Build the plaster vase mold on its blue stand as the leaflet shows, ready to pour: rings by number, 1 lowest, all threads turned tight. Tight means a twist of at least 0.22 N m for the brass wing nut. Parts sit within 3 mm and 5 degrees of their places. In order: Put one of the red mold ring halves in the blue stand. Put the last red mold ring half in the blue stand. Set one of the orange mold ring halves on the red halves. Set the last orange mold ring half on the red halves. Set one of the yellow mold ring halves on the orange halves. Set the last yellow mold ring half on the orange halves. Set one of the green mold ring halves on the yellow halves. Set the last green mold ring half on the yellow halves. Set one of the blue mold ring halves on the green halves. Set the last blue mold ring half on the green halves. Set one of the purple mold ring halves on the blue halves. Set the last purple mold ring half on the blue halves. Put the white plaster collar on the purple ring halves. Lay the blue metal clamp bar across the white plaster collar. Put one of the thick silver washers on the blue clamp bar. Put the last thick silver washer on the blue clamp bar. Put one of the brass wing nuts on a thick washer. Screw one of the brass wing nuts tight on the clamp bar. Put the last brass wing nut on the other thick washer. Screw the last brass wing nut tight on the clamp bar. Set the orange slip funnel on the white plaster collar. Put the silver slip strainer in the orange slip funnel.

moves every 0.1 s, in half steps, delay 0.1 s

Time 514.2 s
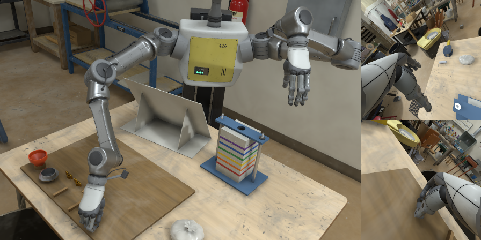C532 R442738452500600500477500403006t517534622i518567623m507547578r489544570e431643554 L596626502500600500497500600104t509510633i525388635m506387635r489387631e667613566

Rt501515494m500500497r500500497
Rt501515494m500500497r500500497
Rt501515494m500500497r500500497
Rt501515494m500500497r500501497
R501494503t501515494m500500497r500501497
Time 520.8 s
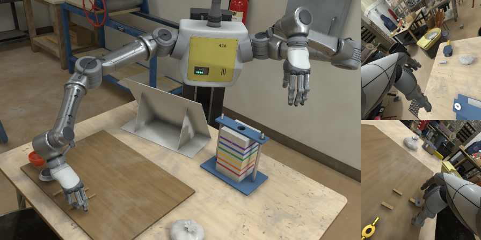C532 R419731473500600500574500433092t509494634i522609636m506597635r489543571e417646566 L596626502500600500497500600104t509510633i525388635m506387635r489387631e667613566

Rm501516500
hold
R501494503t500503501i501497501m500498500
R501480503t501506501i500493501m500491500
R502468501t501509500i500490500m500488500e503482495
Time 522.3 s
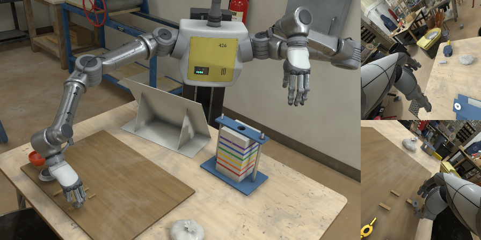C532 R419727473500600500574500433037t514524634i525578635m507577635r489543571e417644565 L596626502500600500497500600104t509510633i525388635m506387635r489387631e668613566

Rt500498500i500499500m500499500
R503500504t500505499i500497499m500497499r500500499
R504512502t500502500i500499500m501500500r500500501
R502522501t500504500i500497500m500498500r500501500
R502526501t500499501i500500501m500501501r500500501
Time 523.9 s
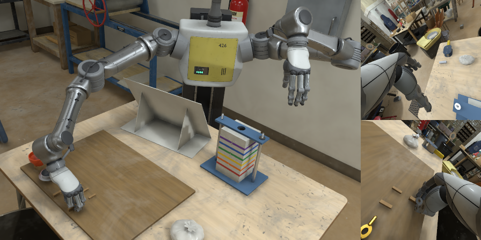C532 R419734472500600500574500433018t516533635i526567636m507567635r489543572e420648564 L596626502500600500497500600104t509510633i525388635m506387635r489387631e668613566

Ri500500499m500495500
Rt501506499i499496499m500499500
Rt502513497i499493498m500499498r500501497
Rt501510498i499495499m500500499r500500497
Rt501509498i499494499m499498499r500500497
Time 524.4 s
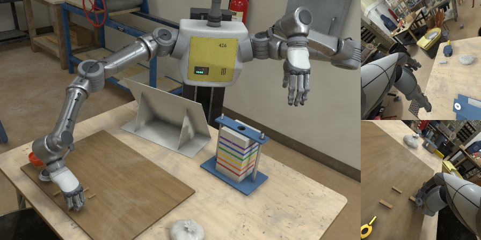C532 R419734472500600500574500433016t516534635i526566636m507565635r489544570e420648564 L596626502500600500497500600104t509510633i525388635m506387635r489387631e668613566

Rt501509498r500500497
Rt501509498i499493498m500497499r500500497
Rt501509498r500500497
R505490504500498500500t501509498r500500497
R515464510500494500500t501510497r500501497
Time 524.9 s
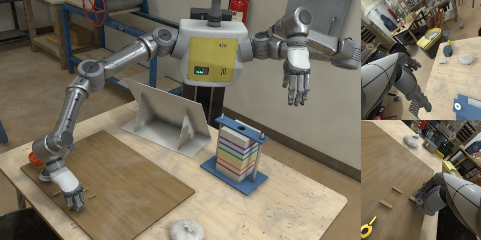C532 R419734472500600500574500433016t516534635i526566636m507565635r489544565e419648564 L596626502500600500497500600104t509510633i525388635m506387635r489387631e668613566

R534438521499488502500t501510497r500501497e472450518
R565430540500476500500t501511497e465438532
R591436556500462500500t501511497i498492497m500496498r500501498e470446530
R603446562501452498500t501511497e482462518
R601454562501446498500t501511497r500501499e493474506
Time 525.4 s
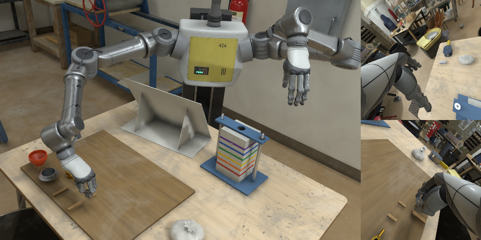C532 R434720481499600499587501450015t516534635i526566636m507565635r489545561e411634572 L596625502500600500497500600104t509510633i525388635m506387635r489387631e668612566

R600458559501442498500t501512497r500501499e503482495
R597456557503440499500t501512497e510486487
R595456556503440499500t501512497e516490481
R592458557501438498500t501512497e519494474
R593460555501436498500t501512497m499497499e527492466
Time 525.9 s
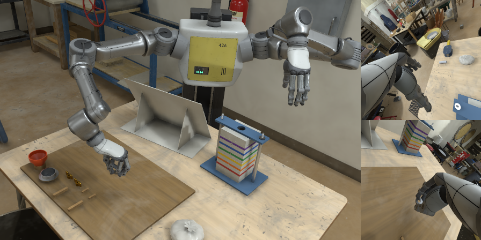C532 R458709496499600499600501500015t516534635i526566636m507565635r489546560e411629571 L596626502500600500497500600104t509510633i525388635m506387635r489387631e667613566

R590460552503436499500t501512497
R590462552503434499500t501512497
R588460553503434499500t501511497
R588462553502434501500t501511497e549490453
R588462553502434501500t501511497
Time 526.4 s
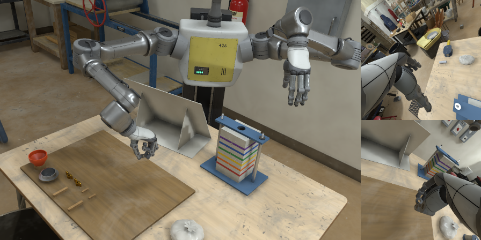C532 R481699509500600499583500555015t516534635i526566636m506565635r489546560e419626563 L596626502500600500497500600104t509510633i525388635m506387635r489387631e667613566

R590462552502432501500t500511497
R589460551503434499500t500511497
R588460553503434499500t500511497e571490449
R590460554500434500500t500511497e577486450
R591460555500436500500t500511497e583488451
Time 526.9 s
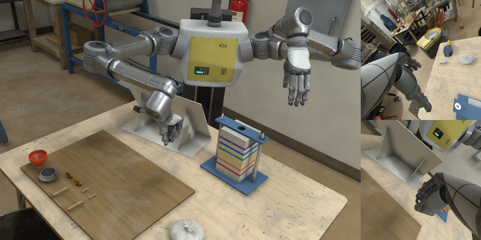C532 R504690523500600500538500593015t516534635i526566636m506565635r489546560e435623551 L596626502500600500497500600104t509510633i525388635m506387635r489387631e667613566

R591460555502438501500t500511497e589490454
R592460557502440501500t500511497e597490455
R594460558502442501500t500511497e603484460
R596458559500444500500t500511497e609480466
R598458560501446498500t500511497e613482472
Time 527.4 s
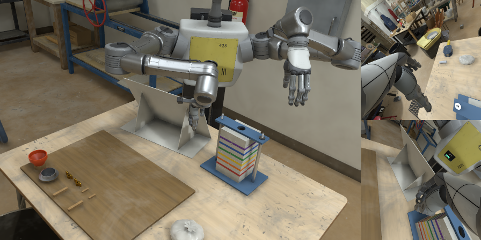C532 R528679537500600500483500599015t516534635i526566636m506565635r489546560e460618540 L596626502500600500497500600104t509510633i525388635m506387635r489387631e667613566

R601458562501452498500t500511497e617484478
R598464560500458500500t500511497e620482486
R578486550500470500500t499511497
R552508536501484498500t499511497m501497499
R523510517501494498500t499511497
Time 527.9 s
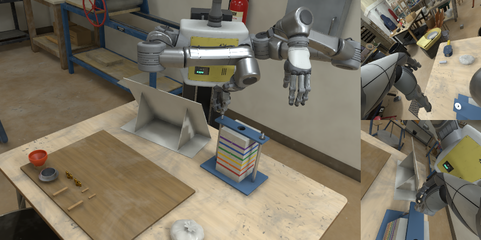C532 R553672551500600500448500586015t516534635i526566636m506565635r489546560e485615537 L597626502500600500497500600104t509510633i525388635m506387635r489387631e667613566

Rt499511497
Rt499511497
Rt499511497
Rt499511497
Rt499511497
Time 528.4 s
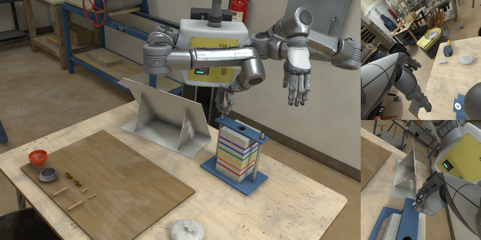C532 R554673552500600500447500585015t516534635i526566636m507565635r489546560e486615537 L596626502500600500497500600104t509510633i525388635m506387635r489387631e667613566

R497500501t499511497
R495502502t499511497
R495500502t499511497
Rt499511497
Rt499511497m500497499
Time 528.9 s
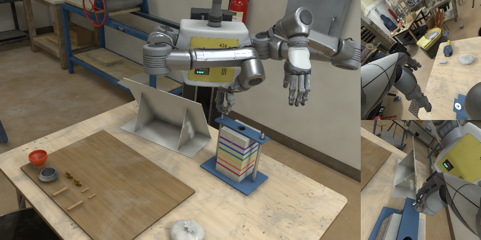C532 R554674552500600500447500585015t516534635i526566636m507565635r489546560e486616537 L596626502500600500497500600104t509510633i525388635m506387635r489387631e667613566

Rt499511497i499492498
R497504501t499511497
R497510501t499511497
R499512502t499511497
R498510504t499511497
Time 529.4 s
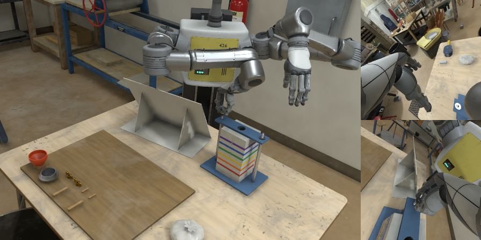C532 R554675551500600500447500585015t516534635i526566636m507565635r489546560e486617537 L596626502500600500497500600104t509510633i525388635m506387635r489387631e667613566

R498508504t499511497
R496506503t499511497
R496504503t499511497
Rt500505499i500499500m499497499
Rt500502500r500500501
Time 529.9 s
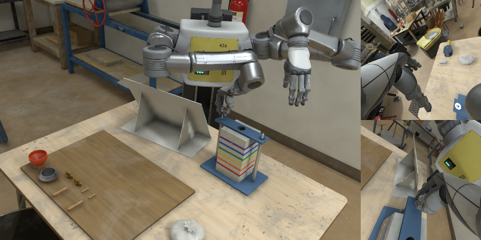C532 R554677552500600500447500585003t517541633i525560634m507562634r489546560e486618536 L597626502500600500497500600104t509510633i525388635m506387635r489387631e667613566

hold
Rt500503499i500498500m500499500
Rt500504499
R498500504t500505499m500499500
R500500504t500505499i499497499m500499500
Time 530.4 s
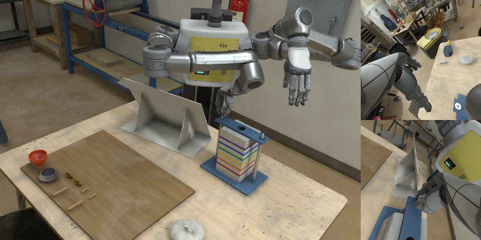C532 R554677552500600500447500585002t517541633i526559635m506560634r489546561e486618536 L597626502500600500497500600104t509510633i525388635m506387635r489387631e667613566

R500502504t500505499m500498500
R498502504t500506498i499496499
R498504504t500507498r500500499
Rt500508497m500498499
Rt500508497i499495498
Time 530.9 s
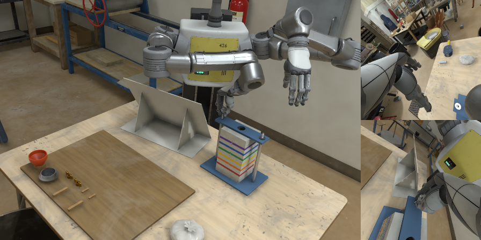C532 R554677552500600500447500585000t517542633i525559635m506558634r489546560e486618536 L596626502500600500497500600104t509510633i525388635m506387635r489387631e667613566

Rt500508497
Rt500507498
R498498504t500507498
hold
hold
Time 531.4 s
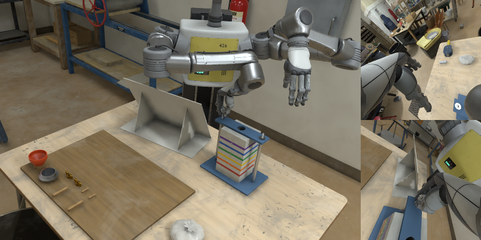C532 R554677552500600500447500585000t517542633i526559635m506557633r489546560e486618536 L596626502500600500497500600104t509510633i525388635m506387635r489387631e667613566

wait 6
Rt500505499i499497499
Rt500501500i500499500
R498500504t500499500i500501500
Rm500501500
Rt500499500i500501500m500502500
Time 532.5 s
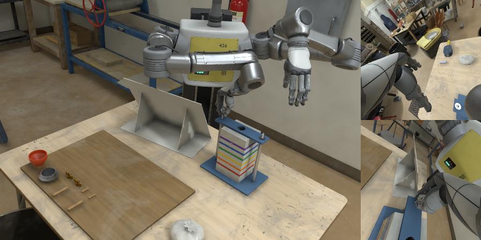C532 R554677552500600500447500585002t517540634i526560635m506557633r489546560e486619536 L596626502500600500497500600104t509510633i525388635m506387635r489387631e667613566

Ri500501500
Rt499497500i500504500m500504501
Rt499492500i500509500m500509501r500498504
Rt498490500i500510500m500511501r500497507
Rt499493500m500509501r500497507
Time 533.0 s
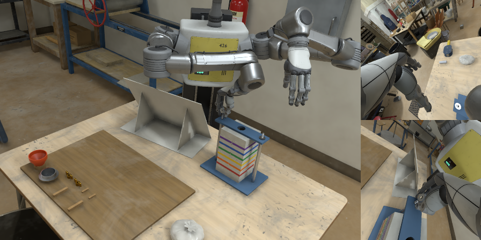C532 R554678552500600500447500585015t516535634i526567635m506565634r489545562e486619536 L597626502500600500497500600104t509510633i525388635m506387635r489387631e667613566

Rr500499506
Rt500499500i500501500r500500504
Rr500501503
Rm500501500
Rr500500501
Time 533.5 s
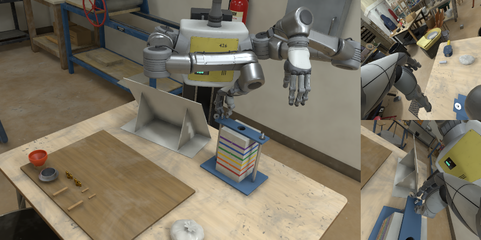C532 R554678552500600500447500585026t515530634i526572635m506571635r489544571e486619536 L596626502500600500497500600104t509510633i525388635m506387635r489387631e667613566

hold
hold
hold
hold
hold
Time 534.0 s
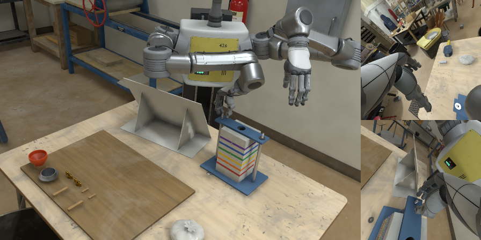C532 R554678552500600500447500585026t515530634i526572635m506572635r489543571e486619536 L596626502500600500497500600104t509510633i525388635m506387635r489387631e667613566

hold
R499472502t499497500i500503500m500503500
R499446502
R499438502
R496446503
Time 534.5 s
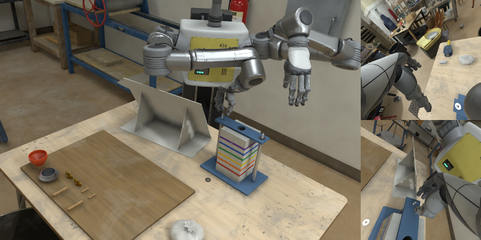C532 R554671552500600500447500585031t515527634i526574635m506575635r489543571e486614537 L596626502500600500497500600104t509510633i525388635m506387635r489387631e667613566

R496466503
hold
hold
hold
hold
